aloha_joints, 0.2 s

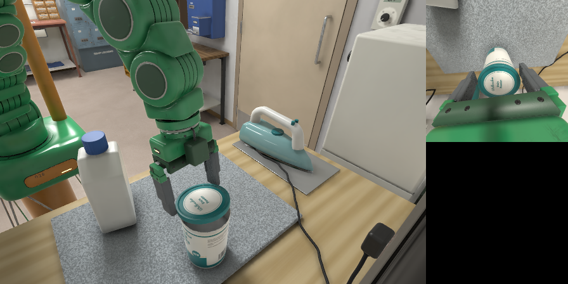R joints -26 12 7 18 -16 21 24, 723 199 147, 17 0 -99, 1 100 0, 93. Camera 977 9 467, -60 57 -56, 69 72 0
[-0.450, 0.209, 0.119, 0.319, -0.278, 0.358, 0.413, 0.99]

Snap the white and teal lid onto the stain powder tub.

[-0.446, 0.211, 0.118, 0.324, -0.279, 0.348, 0.415, 0.93]
